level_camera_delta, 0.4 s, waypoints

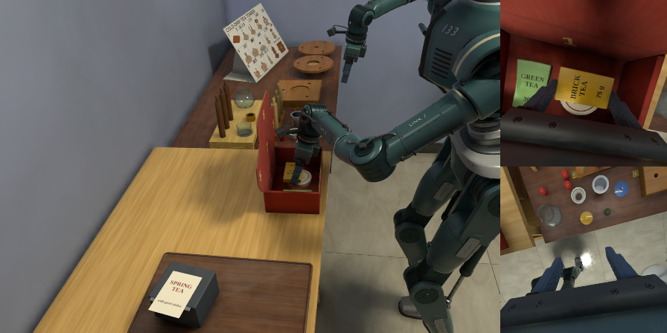R 269 688 1500, -22 97 5, 23 0 97, 75. L 60 837 1153, -30 95 6, 17 -1 99, 88. Base. Camera 878, -6 57 82, 100 10 0

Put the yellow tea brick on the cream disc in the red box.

R500500500500500500500 L500508500500500500515 B500500500
